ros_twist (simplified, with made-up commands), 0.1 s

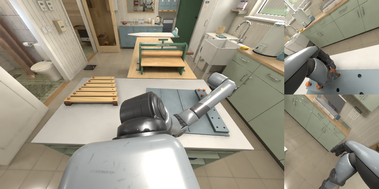R 586 -68 339, 0 0 -100, 100 0 0, 96, tips 17 -13 122, 29 106 123, 6 107 125, -18 107 121. L 630 482 80, 1 0 -100, -93 -36 -1, 8, tips 17 -36 123, 25 -60 125, 6 -60 125, -13 -40 60. Base. Head 83 45. Camera 61 81 588, 8 70 -70, 99 -12 0

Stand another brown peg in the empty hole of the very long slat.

right_twist: {linear: {x: 0.000, y: 0.000, z: 0.000}, angular: {x: 0.00, y: 0.00, z: 0.00}}
right_gripper: {position: 0.096}
right_thumb: {thumb_x: 0.000, thumb_y: 0.000, thumb_z: 0.000}
right_index: {index_x: 0.000, index_y: 0.000, index_z: 0.000}
right_middle: {middle_x: 0.000, middle_y: 0.000, middle_z: 0.000}
right_ring: {ring_x: 0.000, ring_y: 0.000, ring_z: 0.000}
left_twist: {linear: {x: -0.122, y: 0.060, z: 0.131}, angular: {x: 0.00, y: 0.00, z: 0.35}}
left_gripper: {position: 0.000}
left_thumb: {thumb_x: 0.000, thumb_y: 0.000, thumb_z: 0.000}
left_index: {index_x: 0.000, index_y: 0.000, index_z: 0.000}
left_middle: {middle_x: 0.000, middle_y: 0.000, middle_z: 0.000}
left_ring: {ring_x: 0.000, ring_y: 0.000, ring_z: 0.000}
cmd_vel: {linear: {x: 0.000, y: 0.000}, angular: {z: 0.00}}
head: {pan: 0.00, tilt: 0.00}
